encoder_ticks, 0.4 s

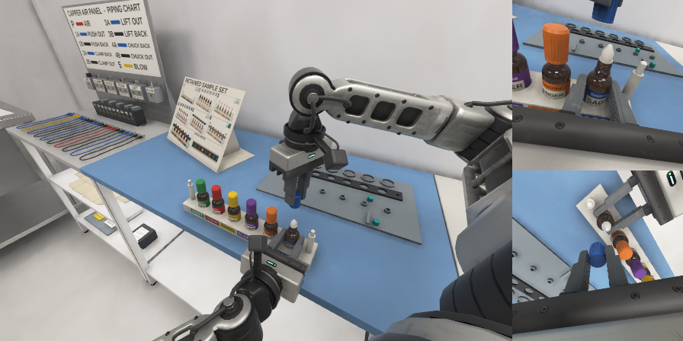R joints 95 76 -81 124 -81 101 -131, 340 -305 143, 0 -1 -100, -1 100 -1, 22. L joints 44 -3 -92 97 -21 -37 -113, 316 -283 46, 42 -89 -17, -91 -42 0, 31. Torso joints 389. Base. Camera 113 -50 422, 69 -47 -55, -57 -82 0
3134,2911,1124,3463,1125,3197,554,22,2553,2019,998,3152,1811,1632,761,31,389,0,0,2048

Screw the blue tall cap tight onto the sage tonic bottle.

3106,2916,1138,3533,1126,3180,336,0,2553,2019,998,3152,1811,1631,761,0,389,0,0,2048
